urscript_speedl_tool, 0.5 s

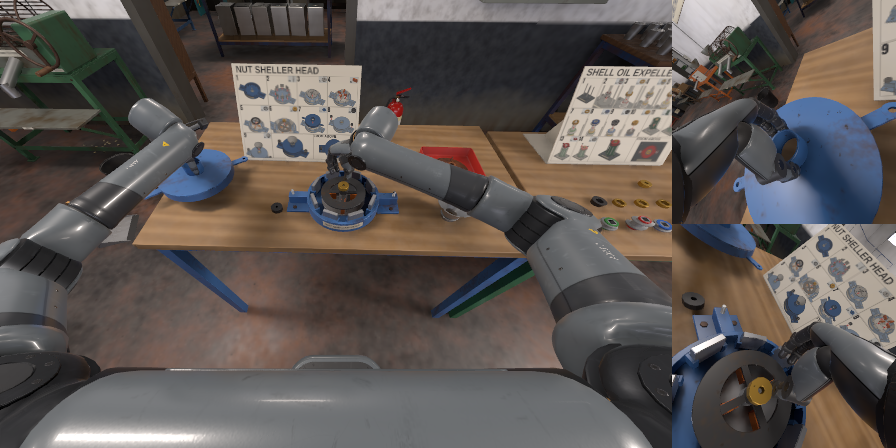R 14 469 520, 0 100 -1, -60 1 80, 38, tips 17 24 122, 26 78 125, 6 78 125, -13 41 67. L -451 461 556, 0 100 0, 67 1 -74, 46, tips 16 -14 124, 26 -76 125, 6 -76 125, -14 -42 56. Base. Head 0 54. Camera 552, 0 81 58, 100 0 0

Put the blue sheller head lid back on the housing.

speedl(in_tool([0.069, 0.000, 0.002, 0.00, 0.00, 0.00]), a=5) # right
rq_move(118) # right
set_thumb([0.002, -0.014, 0.002]) # right
set_index([0.000, 0.000, 0.000]) # right
set_middle([0.000, 0.000, 0.000]) # right
set_ring([0.000, 0.000, 0.000]) # right
speedl(in_tool([-0.002, 0.000, 0.000, 0.00, 0.00, 0.00]), a=5) # left
rq_move(174) # left
set_thumb([0.000, 0.000, 0.000]) # left
set_index([0.000, 0.000, 0.000]) # left
set_middle([0.000, 0.000, 0.000]) # left
set_ring([0.000, 0.000, 0.000]) # left
set_base([0.000, 0.000, -0.008])
set_head([0.00, 0.00])
